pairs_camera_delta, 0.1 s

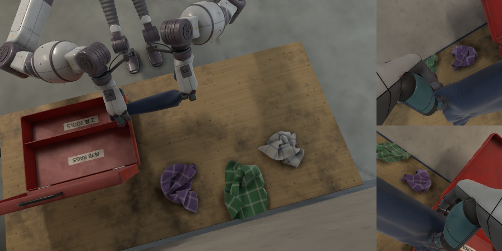R -246 -51 1081, 3 29 96, 26 92 -29, 37, tips 20 23 153, 30 81 155, 6 81 155. L -8 -123 1080, 4 30 95, -34 -89 30, 0, tips 23 -45 154, 31 -65 155, 8 -63 155. Base. Camera 2020, -4 -29 -96

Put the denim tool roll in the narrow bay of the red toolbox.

R: position x=+0 y=-1 z=-1 rotation rx=+0.1 ry=-0.1 rz=+0.0 grip=-15 thumb thumb_x=+4 thumb_y=+37 thumb_z=-10 index index_x=-2 index_y=-23 index_z=-8 middle middle_x=+0 middle_y=-15 middle_z=-6 | L: position x=+1 y=-1 z=-1 rotation rx=-0.1 ry=-0.1 rz=+0.0 thumb thumb_x=+2 thumb_y=-36 thumb_z=-15 index index_x=-2 index_y=+21 index_z=-10 middle middle_x=-1 middle_y=+13 middle_z=-7 | base forward=+0 left=-2 turn_left=+0.0
